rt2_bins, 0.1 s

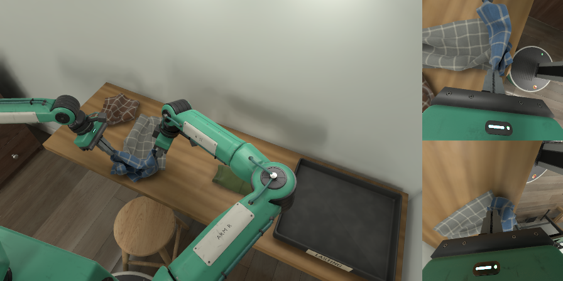R 572 -46 86, -18 33 -93, -98 -8 16, 2. L 524 123 86, 3 -44 -90, -100 -6 0, 3. Base. Camera 85 -393 927, 57 18 -80, 31 -95 0

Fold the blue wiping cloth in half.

0 133 132 124 125 132 132 254 128 127 125 129 128 133 253 128 128 128
